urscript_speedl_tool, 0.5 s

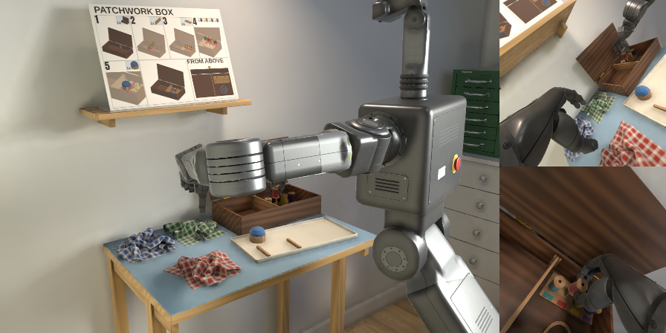R 93 522 1611, -8 99 11, -58 -14 80, 20, tips 15 29 125, 24 65 125, 6 63 126, -10 43 56, -22 42 51. L -140 403 1166, -5 94 33, 12 34 -93, 73, tips 15 -2 125, 24 -90 126, 6 -91 125, -10 -40 66, -21 -39 60. Base. Camera 604, 0 26 97, 100 2 0

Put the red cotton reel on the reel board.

speedl(in_tool([0.001, -0.003, 0.000, 0.03, 0.01, 0.00]), a=5) # right
rq_move(242) # right
set_thumb([0.000, 0.000, 0.000]) # right
set_index([0.000, 0.000, 0.000]) # right
set_middle([0.000, 0.000, 0.000]) # right
set_ring([0.000, 0.000, 0.000]) # right
set_little([0.000, 0.000, 0.000]) # right
speedl(in_tool([0.000, 0.000, 0.000, 0.00, 0.00, 0.00]), a=5) # left
rq_move(60) # left
set_thumb([0.000, 0.000, 0.000]) # left
set_index([0.000, 0.000, 0.000]) # left
set_middle([0.000, 0.000, 0.000]) # left
set_ring([0.000, 0.000, 0.000]) # left
set_little([0.000, 0.000, 0.000]) # left
set_base([0.000, 0.000, 0.000])
